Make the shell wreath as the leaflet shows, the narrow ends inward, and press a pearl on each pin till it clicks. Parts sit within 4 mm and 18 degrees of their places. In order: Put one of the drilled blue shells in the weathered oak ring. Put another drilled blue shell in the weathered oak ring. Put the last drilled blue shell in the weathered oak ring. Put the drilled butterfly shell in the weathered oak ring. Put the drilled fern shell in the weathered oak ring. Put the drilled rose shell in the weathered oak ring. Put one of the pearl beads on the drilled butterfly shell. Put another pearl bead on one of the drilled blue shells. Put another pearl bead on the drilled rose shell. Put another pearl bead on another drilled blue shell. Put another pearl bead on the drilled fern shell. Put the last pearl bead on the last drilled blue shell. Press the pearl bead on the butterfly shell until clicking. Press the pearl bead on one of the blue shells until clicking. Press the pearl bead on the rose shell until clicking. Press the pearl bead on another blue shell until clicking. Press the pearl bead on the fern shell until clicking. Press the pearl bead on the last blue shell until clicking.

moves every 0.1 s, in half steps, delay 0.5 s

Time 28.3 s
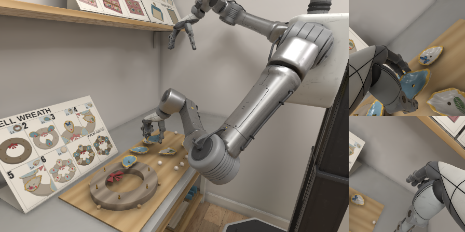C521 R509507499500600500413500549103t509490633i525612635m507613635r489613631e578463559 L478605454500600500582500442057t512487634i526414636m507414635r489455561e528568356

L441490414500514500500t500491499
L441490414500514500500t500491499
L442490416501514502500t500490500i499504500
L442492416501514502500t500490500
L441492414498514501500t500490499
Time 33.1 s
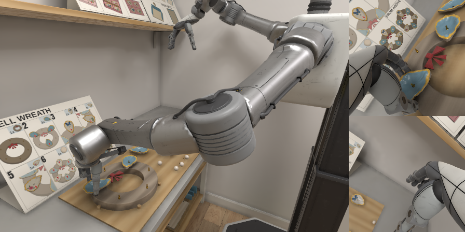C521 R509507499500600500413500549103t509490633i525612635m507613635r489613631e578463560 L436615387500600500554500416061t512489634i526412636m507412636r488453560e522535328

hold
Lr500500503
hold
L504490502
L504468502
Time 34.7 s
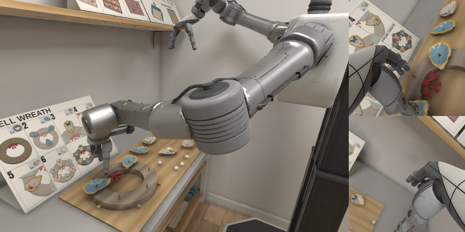C521 R509507499500600500413500549103t509490633i525612635m507613635r489613631e578463560 L443604404500600500544500410073t511494634i526404636m507404636r489457571e520530329

L538502598502520499500
L540504597502520499500
L540508597501518502500
L537514589501518502500
L526526560500512500500
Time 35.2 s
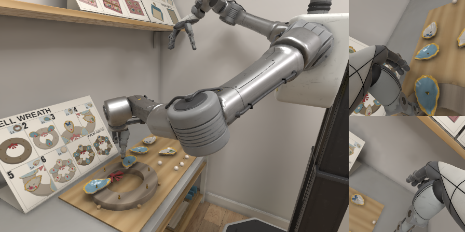C521 R509507499500600500413500549103t509490633i525612635m507613635r489613631e578463560 L453606431500600499527499404073t511494634i526404636m507404636r489457571e514538341

L515534528500506500500
L509526509
L504510502
L503500500
hold
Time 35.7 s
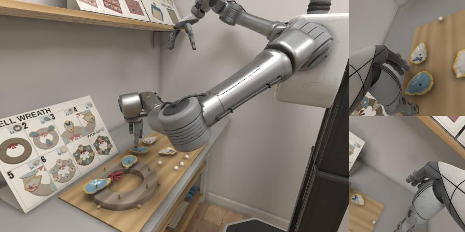C521 R509507499500600500413500549103t509490633i525612635m507613635r489613631e578463559 L462608457500600500509500400073t511494634i526404636m507404636r489457571e509546358

hold
L501518502500498500500
L501536502500494500500
L503538500
L504528502
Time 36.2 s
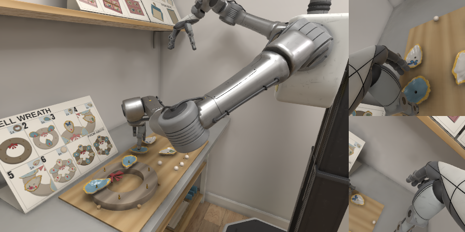C521 R509507498500600500413500549103t509490633i525612635m507613635r489613631e578463559 L464614461500600500506500400073t511494634i526404636m507404636r489457571e509549362

L503516500
L504506499
hold
L503498500
hold
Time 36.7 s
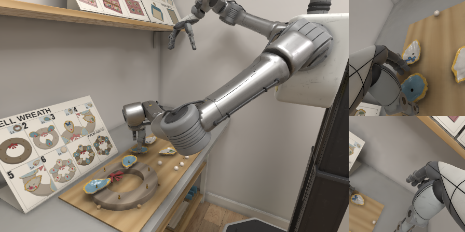C521 R509507499500600500413500549103t509490633i525612635m507613635r489613631e578463559 L464620461500600500509500400073t511494634i526404636m507404636r489457571e510552363

hold
Lt500497501m500502500
Lt501494501i500503500m500505500
Lt501491500i500507500m500508500
Lt502491500i500510500m500510500
Lt501491500i500510500m500511500
Lt500502500i500499500m500505500
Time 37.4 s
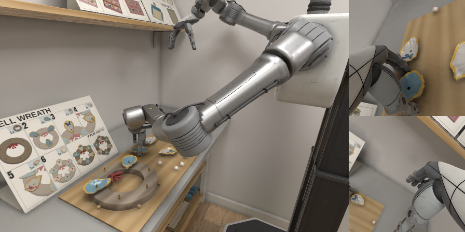C521 R509507499500600500413500549103t509490633i525612635m507613635r489613631e578463559 L464623461500600500509500400073t511494634i526404636m507404636r489457571e511554364

Lt500499499i499500499m500500499
Lt500493499i499502499m500501499r500500498
L503492500t501489499i499504500m500502499r500500497
L503470500t500491499i500504500r500500497
L503444498t500491499i500506500m500505499r500500497
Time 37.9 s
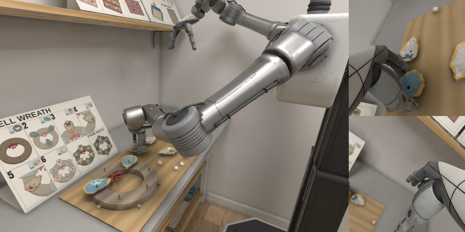C521 R509507499500600500413500549103t509490633i525612635m507613635r489613631e578463559 L464623461500600500509500400056t513486634i526412636m507415636r489457571e511554364

L507428483500504500500t500492499r500500497
L512426462500510500500t500492499r500500497
L518448433500516500500t500491499r500499497
L525474408500522500500
L527486397499524498500t500491500r500499497
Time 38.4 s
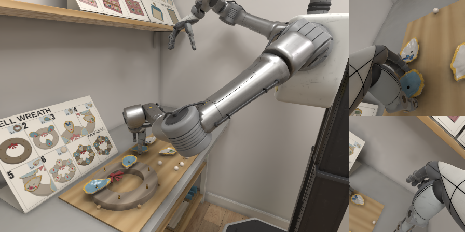C521 R509507499500600500413500549103t509490633i525612635m507613635r489613631e578463559 L464620461500600500509500400056t513485634i525411636m507415635r489457568e511553363

L527490394500524497500
L526490395500526497500
L529492396499526498500t501491499r500499499
L529492396498526497500
L526490395498526497500
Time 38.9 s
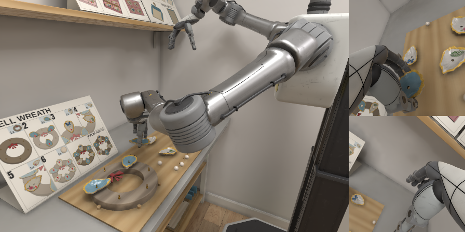C521 R509507499500600500413500549103t509490633i525612635m507613635r489613631e578463559 L467606447498600500498500400056t513485634i526412636m507416635r489456564e511542348

L526490395499524498500t501491499r500499499
L525492398499524498500e525456460
L522492418499520498500e517464473
L517492441499514498500e511480485
L510496466499508498500e504494495
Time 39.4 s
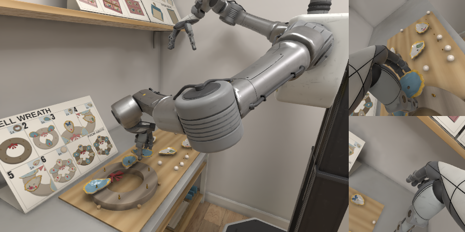C521 R509507499500600500413500549103t509490633i525612635m507613635r489613631e578463560 L474604419499600500474500403056t513486634i526412636m507416635r489454561e519530330

L504498485e497500502
hold
hold
hold
L506516488
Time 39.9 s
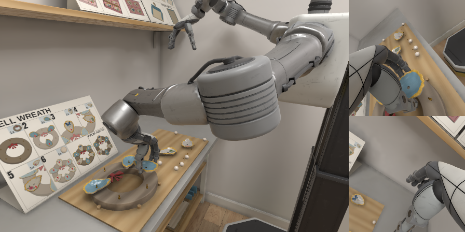C521 R509507499500600500413500549103t509490633i525612635m507613635r489613631e578463560 L480602396499600500456500410056t513486634i526412636m507416635r489454560e526519319

L509534479
L509540479
L506536484
L504530492
L503524498
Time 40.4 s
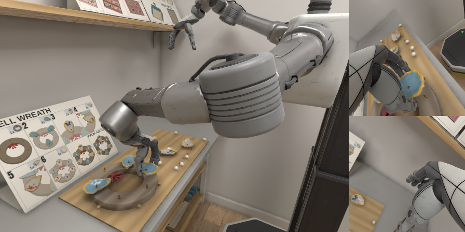C521 R509507499500600500413500549103t509490633i525612635m507613635r489613631e578463560 L480602393500600500455500411056t513486634i526412636m507416635r489454560e526518319

L503518500
L504514502
L503508500
L503504500
L503500500
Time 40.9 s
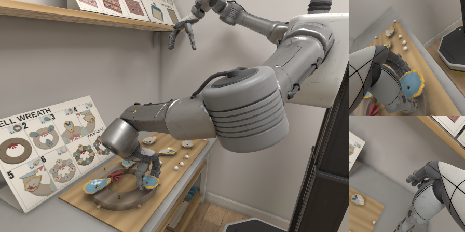C521 R509507499500600500413500549103t509490633i525612635m507613635r489613631e578463560 L481613389500600500455500411056t513486634i526412636m507416635r489454560e528523319

hold
hold
Lt501495500i500502500m500502500
L503496500t500499500i500501500m500501500
Lt500501500i500499500m500499500
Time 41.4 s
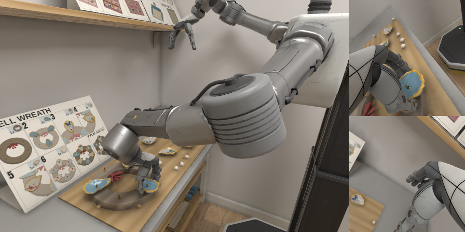C521 R509507499500600500413500549103t509490633i525612635m507613635r489613631e578463560 L481616389500600500455500411055t513485634i526412636m507416635r489454560e528526319

hold
Lt500501500i500499500m500499500
Lt500501500i500498500m500498500
Lt499505500i500495500m500495500r500500501
Lt499507500i500493500m500491500r500502505
Li500495500m500492500r500503507
Lt500503500i500499500r500503507
Lr500501506
hold
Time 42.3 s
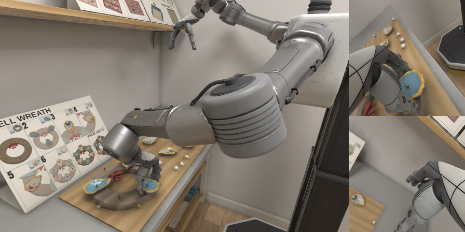C521 R509507499500600500413500549103t509490633i525612635m507613635r489613631e578463560 L481616389500600500455500411059t512488634i526410636m507414635r489454560e528526319

L503496500
Lr500500501
L503480500
L503454500
L502442520500492500500
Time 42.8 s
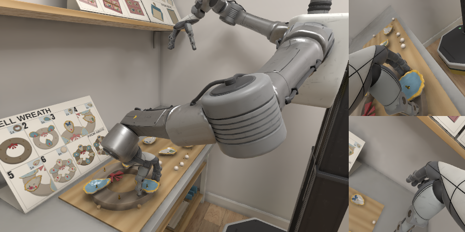C521 R509507499500600500413500549103t509490633i525612635m507613635r489613631e578463560 L481616389500600500455500411074t511494634i526404636m507405635r489457569e528526319

L498448556500476500500
L493466583500462500500e480498517
L494486601500454500500
L492500609500450500500
L493504613501448502500
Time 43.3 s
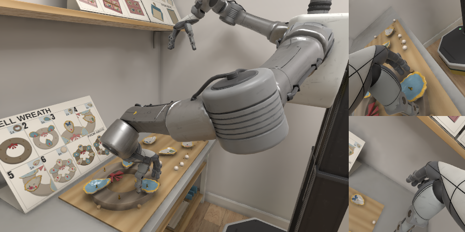C521 R509507499500600500413500549103t509490633i525612635m507613635r489613631e578463560 L481611389499600500455500411074t511494634i526405636m507404635r489457571e528522318

L493502613502448503500
L494500615502450503500
L494502615502450503500
L493502613502448503500
L493502613502446503500
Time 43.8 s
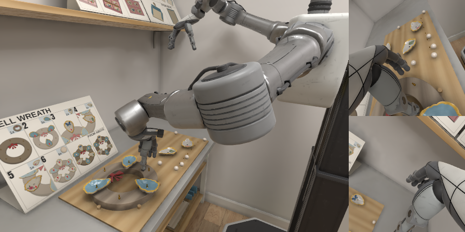C521 R509507499500600500413500549103t509490633i525612635m507613635r489613631e578463560 L479604411501600498489499401074t511494634i526405636m507404635r489457571e524523322

L493504613501448504500
L493504613501448504500
L491504615500448503500
L493506613500448503500
L494508612498450504500
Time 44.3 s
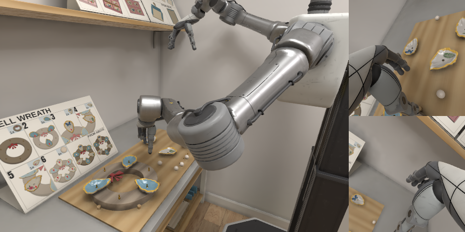C521 R509507499500600500413500549103t509490633i525612635m507613635r489613631e578463560 L476605441501600499536499407074t511494634i526405636m507404635r489457571e520545338

L497520591498460504500
L501534556500476503500
L503536525500488503500
L502524506
L502510499501498502500
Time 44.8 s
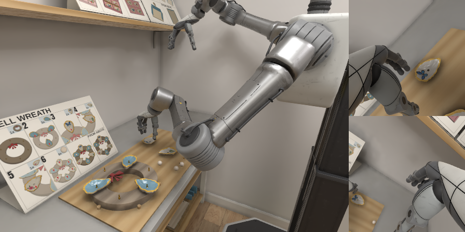C521 R509507499500600500413500549103t509490633i525612635m507613635r489613631e578463559 L472607471501600500575499434074t511494634i526405636m507404635r489457571e521568372

hold
hold
hold
L503498500
hold
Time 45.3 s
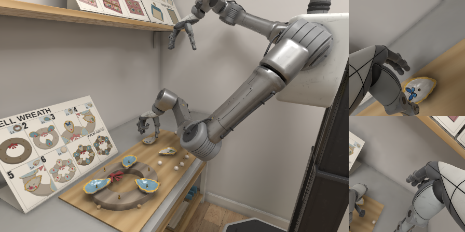C521 R509507499500600500413500549103t509490633i525612635m507613635r489613631e578463559 L471614485500600500588500452074t511494634i526405636m507404635r489457571e524574390

L502498499
hold
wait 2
L500516500500506500500
L499534498500510500500
L499536498500508500500
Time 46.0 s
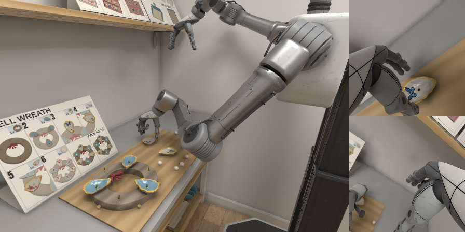C521 R509507499500600500413500549103t509490633i525612635m507613635r489613631e578463559 L471614485500600500588500452074t511494634i526405636m507404635r489457571e525574390

L502528499
L503518500
hold
L502500499
hold
hold
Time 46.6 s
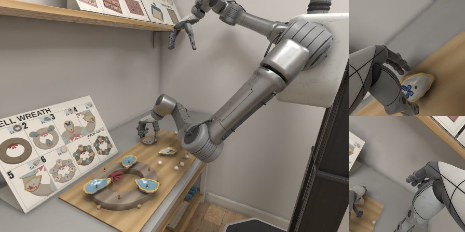C521 R509507499500600500413500549103t509490633i525612635m507613635r489613631e578463559 L470620485500600500585500448074t511494634i526405636m507404635r489457571e525575389

hold
L503498500t501497500i499503500m500504500
Lt501493500i499506500m500507500
Lt502490500i500509500m500510500
Lt502489500i500510500m500510500
Lt502489500i500511500
Lt500498500i500499500m500501500
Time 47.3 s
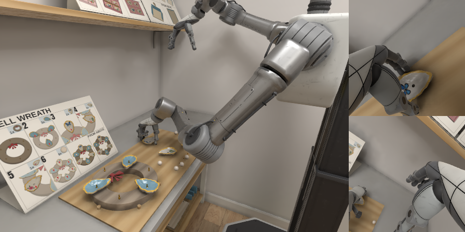C521 R509507499500600500413500549103t509490633i525612635m507613635r489613631e578463559 L470623485500600500585500448074t511494634i526405636m507404635r489457571e526576389

Lt500493500i500499500m500503499r500499498
Lt500492499i499500499r500500497
L502484499t500490499i499504499m500506498r500500497
L502458499t500491499m500507499r500500497
L499436491498506501500t500491499r500500497
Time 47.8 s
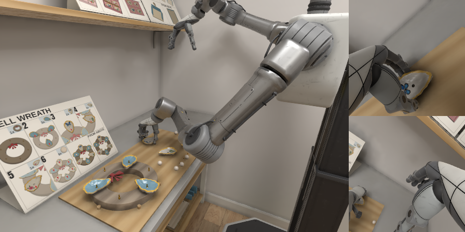C521 R509507499500600500413500549103t509490633i525612635m507613635r489613631e578463559 L470623485500600500585500448056t512487634i526415636m507413636r489457571e526576389

L490424475498516501500t500491499i500504500r500500497
L475436451500530500500t500491499r500499497e453452438
L460462428500544500500t500491499r500499497
L453482413500554497500t500491499r500499497
L451488407500556497500t500490500r500499497
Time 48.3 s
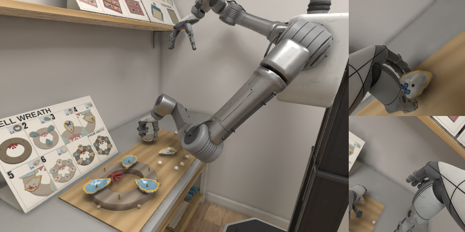C521 R509507499500600500413500549103t509490633i525612635m507613635r489613631e578463559 L471617485500600500585500447056t513486634i525414635m507413635r489456567e525575389

L451488407502556499500t500490500i500503500
L452488409502556499500t500490499r500499499
L452488409499556498500t500490499r500499499
L449488409499556498500t500491499m499506499
L450488410500556497500t500491499
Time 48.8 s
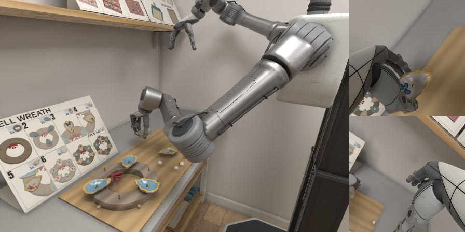C521 R509507499500600500413500549103t509490633i525612635m507613635r489613631e578463559 L462606468500600499560500420056t513486634i526415635m507413636r489455562e515562370

L451488412502556499500t500491499
L451486412502556499500t500491499
L453488411499556498500t500491499
L460488423499550498500t500491499
L471490442499538498500t500491499
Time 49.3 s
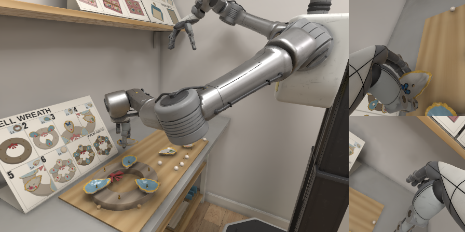C521 R509507499500600500413500549103t509490633i525612635m507613635r489613631e578463559 L448604443499600499511499401056t513486634i526415636m507413636r489454560e507540354

L483492463499526498500t500491499
L493494480497514500500t500491499
L500496493t500491500
Lt499491500
Lt499491499
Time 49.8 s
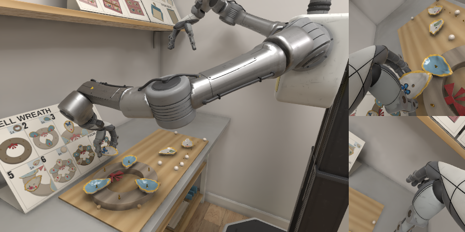C521 R509507499500600500413500549103t509490633i525612635m507613635r489613631e578463560 L436602421499600501463501407056t513486634i526415636m506413636r489454560e501533361

Lt499490499
Lt499490499
L505506494t499491499
L508522484t499491499
L509534479t499491499
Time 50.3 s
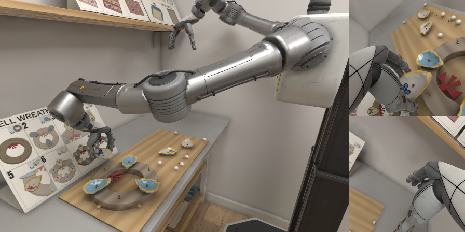C521 R509507499500600500413500549103t509490633i525612635m507613635r489613631e578463560 L434602417500600500455500411056t513486634i526415636m506413636r489454560e499532366

L509536481t499491499
L507530490t499491499
L508524497t499491499
L506520501t499491499m501506498
L506516501t499491499
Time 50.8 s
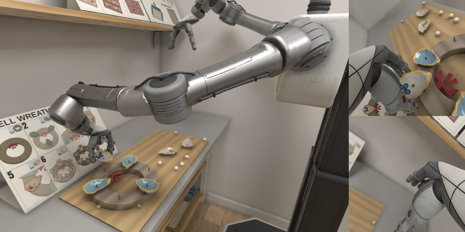C521 R509507499500600500413500549103t509490633i525612635m507613635r489613631e578463560 L434606415500600500455500411056t513486634i526415636m506413636r489454560e499533366

L504510499t499491499
L504504499t499490499m500506499
L503500500t499491499
Lt499491499
Lt499491499
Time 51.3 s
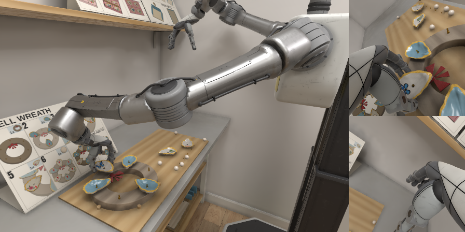C521 R509507499500600500413500549103t509490633i525612635m507613635r489613631e578463560 L435614413500600500455500411056t513486634i526415636m507413635r489454560e500536368

Lt499491499
Lt499491499
Lt499491499
Lt499491499
L506494501t499491499
Lt499491499
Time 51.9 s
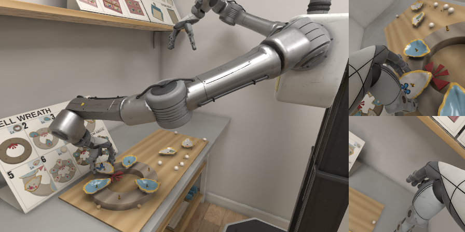C521 R509507499500600500413500549103t509490633i525612635m507613635r489613631e578463560 L435616413500600500455500411056t513486634i526414636m507413635r489454560e500537370

Lt499491499
Lt499491499
Lt499491499
Lt499493500i499503500m500505500
Lt500498500i500501500m500502500
Lt500501500i500499500m500499500
hold
Lt500501500i500499500m500499500
Li500499500m500499500
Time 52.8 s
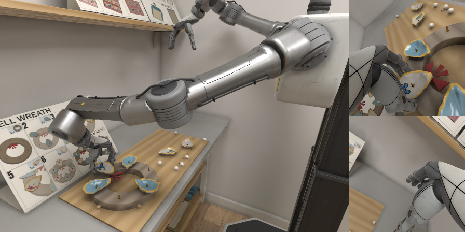C521 R509507499500600500413500549103t509490633i525612635m507613635r489613631e578463560 L435615413500600500455500411056t513486634i526414636m507413635r489454560e500537370

Lt500503500i500497500m500497500
Lt499506500i500492500m500494500r500501503
Li500492500m500494500r500501506
Lr500501507
Li499498500m499499500r500501506
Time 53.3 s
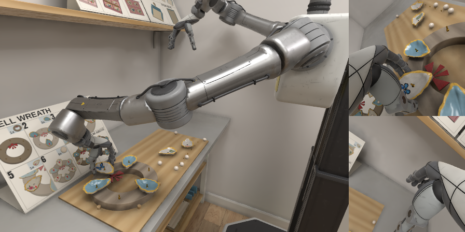C521 R509507499500600500413500549103t509490633i525612635m507613635r489613631e578463560 L435615413500600500455500411060t512488634i526413636m507411636r489454560e500537370

Lr500501505
Lr500501504
hold
L504490499
L506468501
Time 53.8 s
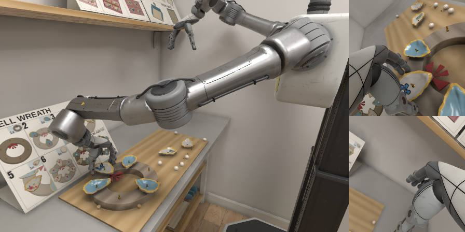C521 R509507499500600500413500549103t509490633i525612635m507613635r489613631e578463560 L435615413500600500455500411073t511494634i526405636m508404635r489455566e500537370

L510446503500498500500
L530444518500490500500
L554454538500480500500e522488428
L573476551501472502500e528492426
L585494560503466500500e532504438
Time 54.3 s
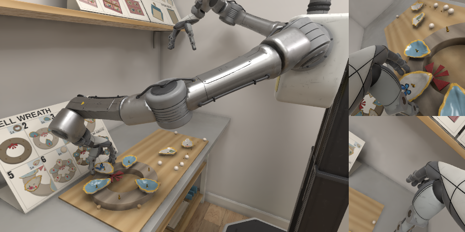C521 R509507499500600500413500549103t509490633i525612635m507613635r489613631e578463560 L435614413500600500455500411073t511494634i525404636m507405636r489456571e500537369

L588504565503466498500
L588504565502466499500
L587504563503464500500
L588504565503466500500
L590504563503466500500
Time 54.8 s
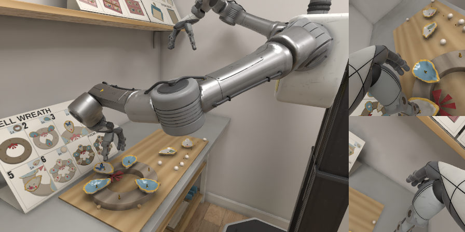C521 R509507499500600500413500549103t509490633i525612635m507613635r489613631e578463560 L447604421499600498470498405073t511494634i525404636m507405636r489456571e505533351

L590504563503466500500
L590506563503466500500
L588506565501466502500
L584510563501466502500
L579516559501468502500
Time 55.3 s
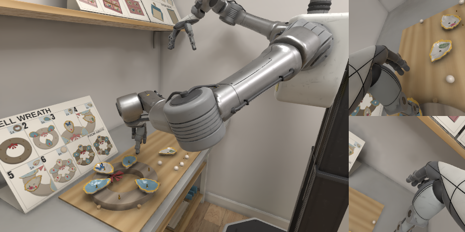C521 R509507499500600500413500549103t509490633i525612635m507613635r489613631e578463560 L470605439500600498503498400073t511494634i525404636m507405636r489456571e513536341

L555528539501478502500
L528536519500490500500
L512528506
L504514502
hold
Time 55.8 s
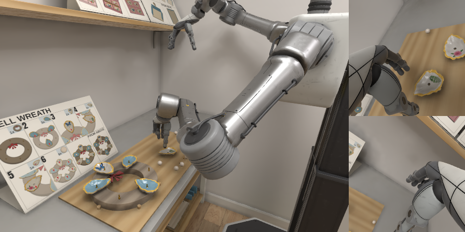C521 R509507499500600500413500549103t509490633i525612635m507613635r489613631e578463560 L493607456500600500534500406073t511494634i525404636m507405636r489456571e522555346

hold
hold
hold
L503498500
L501500502
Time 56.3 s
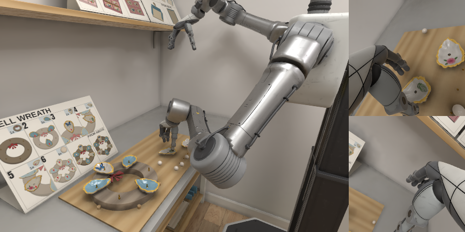C521 R509507499500600500413500549103t509490633i525612635m507613635r489613631e578463559 L498614460500600500541500409073t511494634i525404636m507405636r489456571e529566351

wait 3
L503516500500494500500
L503534500500488500500
L503536500
L503530500501496502500
L503518500
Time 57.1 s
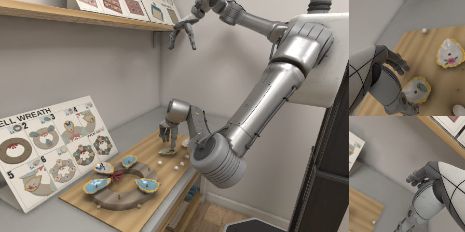C521 R509507499500600500413500549103t509490633i525612635m507613635r489613631e578463559 L498614460500600500541500409073t511494634i525404636m507405636r489456571e529566351

L502506499
L502500499
hold
hold
Lt501496500i500502500m500503500
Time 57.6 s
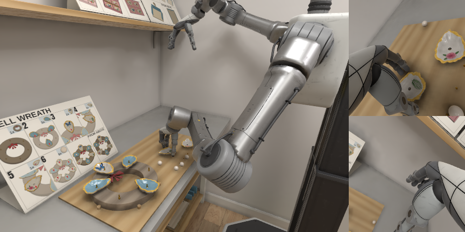C521 R509507499500600500413500549103t509490633i525612635m507613635r489613631e578463559 L498622460500600500546500411073t511494634i525404636m507405636r489456571e533571353

Lt501493500i500505500m500507500
Lt502490500i500509500m500510500
Lt502489500i500510500m500511500
Lt502490501i500511500m500507500
Lt500499500i500500499m500500499
Lt500494499i500501499m500502499r500500498
L503500500t501491499m500503499r500500497
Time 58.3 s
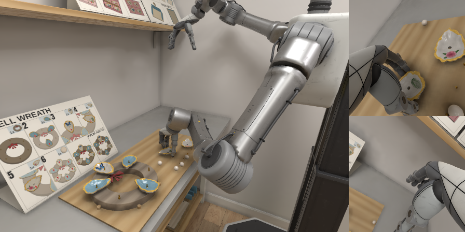C521 R509507499500600500413500549103t509490633i525612635m507613635r489613631e578463559 L498623460500600500547500411065t512489634i525408636m507409636r489456571e534571353

L503484500t500491499i499503500r500500497
L503454500t500491499i499505500m500505499r500500497
L496432491t500491499m500506499r500500497
L487424472498498501500t500491499r500500497
L476438446t500491499r500500497
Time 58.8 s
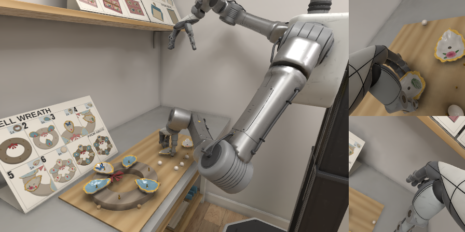C521 R509507499500600500413500549103t509490633i525612635m507613635r489613631e578463559 L498623460500600500547500411057t513486634i526411635m507414635r489456570e534571352

L463462421499496498500
L454478405500494497500t500491499m500505499r500499497
L452484402500492500500
L453486403500492500500
L453486403500494500500t500491499r500499498
